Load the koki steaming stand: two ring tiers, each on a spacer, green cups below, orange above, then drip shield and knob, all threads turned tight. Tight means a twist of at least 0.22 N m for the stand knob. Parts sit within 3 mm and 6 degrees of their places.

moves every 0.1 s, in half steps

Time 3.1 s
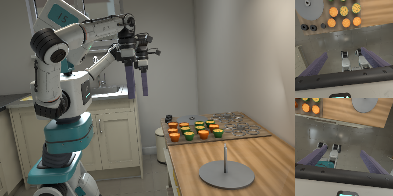C512 R481547490500600500504500400128e429496439 L492564577500600500504500400128e453509640

hold
R500494500 L500494500
R500480500e500482500 L500480500e500482500
R500464500e500464500 L500464500e500464500
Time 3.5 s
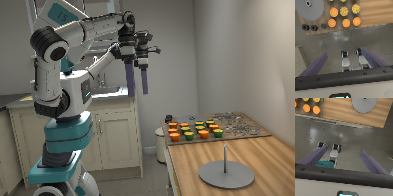C512 R481544490500600500504500400128e428495439 L493561577500600500504500400128e453508640

R500456500e500456500 L500456500e500456500
R500458500e500458500 L500458500e500458500
R500468500e500462498 L500468500e501462502
R500484500 L500484500
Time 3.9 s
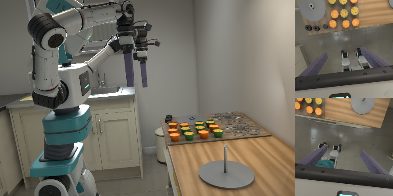C512 R481536490500600500504500400128e428485439 L493553577500600500504500400128e453499640

L500498500
hold
hold
hold
hold
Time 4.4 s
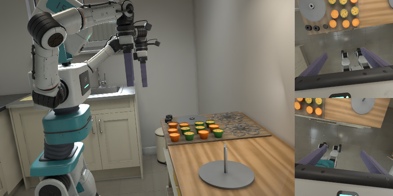C512 R481536490500600500504500400128e429485439 L492553577500600500504500400128e454498640

B500500504
B501500511
B503500520
L500500502 B504500529
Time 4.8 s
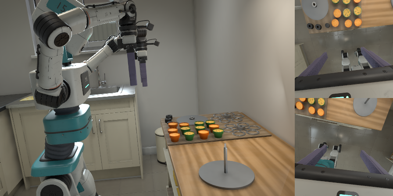C512 R484536494500600500508500400128e432485441 L492553581500600500508500400128e451498642

B505500537
L500500502 B506500545
R500500502 B506500552
B507501559
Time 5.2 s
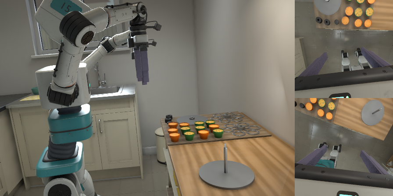C512 R493536509500600500522500402128e448485448 L488553596500600500522500403128e440498650

L500500502 B508501564
R501500502 B509501569
B509500574
B509500578
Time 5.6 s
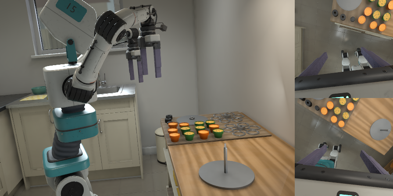C512 R503536534500600500543500410128e471485464 L479553618500600500543500410128e421498659

B510501580
B510501581
B510501581
B510501581
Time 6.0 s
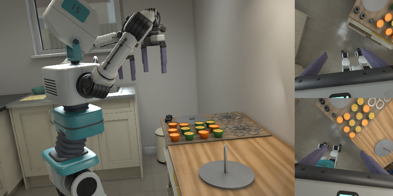C512 R507536563500600500563500423128e493485488 L463553639500600500564500423128e397498665

B510501580
B510500578
B509500575
B509501570
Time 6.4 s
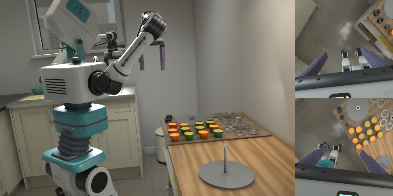C512 R504536592500600500580500440128e508485515 L444553655500600500580500440128e373498665

B508501565
B507500560
B506500553
B506500546
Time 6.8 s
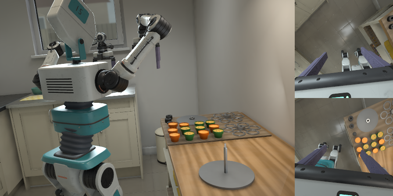C512 R497536612500600500589500454128e515485538 L427553663500600500589500455128e354498661

R500500498 B505500538
B504500531
L502500499 B503500522
B502500513
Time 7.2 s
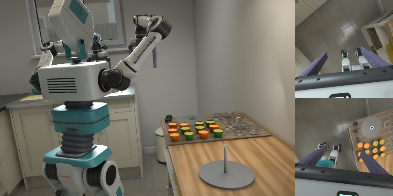C512 R493536620500600500592500462128e517485551 L419553666500600500592500462128e345498657

R502500499 B501500503
B506500491
B514500476
L503500503 B524500460
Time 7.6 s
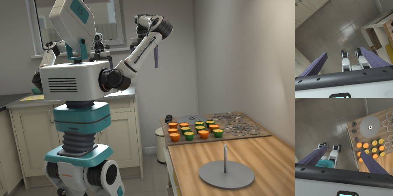C512 R497536620500600500591500458128e518485551 L425553669500600500591500458128e349498661

R503502503 L505502503 B532499447
B538498438
R502500499 B542497432
L502500499 B543497430
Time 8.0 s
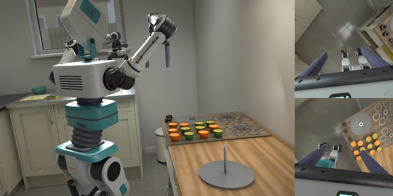C512 R515536616500600500581500441128e522485544 L454553678500600500581500442128e376498683

B541497432
B536498439
R499500498 B530498449
B523499461
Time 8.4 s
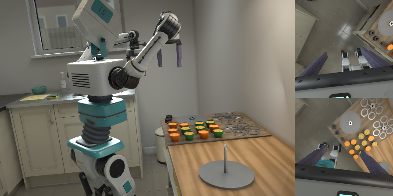C512 R531536609500600500570500428128e525485536 L481553680500600500570500428128e408498700

B514500476
L498500501
R496498501 L494498501
R496498501
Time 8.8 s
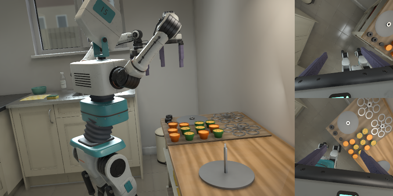C512 R533536607500600500568500426128e525485534 L485553680500600500568500427128e415498703

L500500500
hold
hold
hold
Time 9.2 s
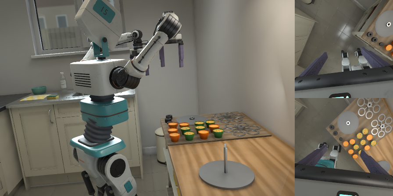C512 R532536607500600500568500426128e525485534 L485553680500600500568500427128e414498703

R497524505500500500460
R495552513500500500460
R491578521500500500460
R488594524e529524517
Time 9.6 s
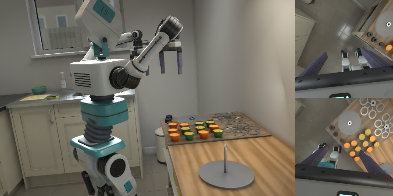C512 R531546610500600500568500426118e527486535 L485553680500600500568500427128e414498703

R488602526500502500460e538534523
R489604528502502500460e533530528
R489604530502500500476e525522533
R487604528e530530540
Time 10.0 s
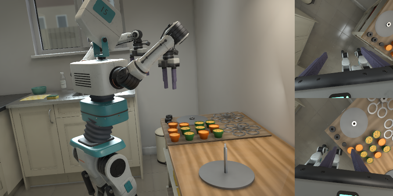C512 R529572617500600499567499426054e534492542 L485553680500600500568500427128e414498703

R487604528500502500500e533538543
R487606528e528536548
R487604528e521530552
R487602528
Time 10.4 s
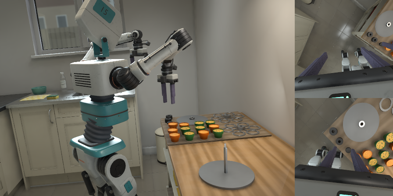C512 R526595623500600499566499425054e540500553 L485553680500600500568500427128e414498703

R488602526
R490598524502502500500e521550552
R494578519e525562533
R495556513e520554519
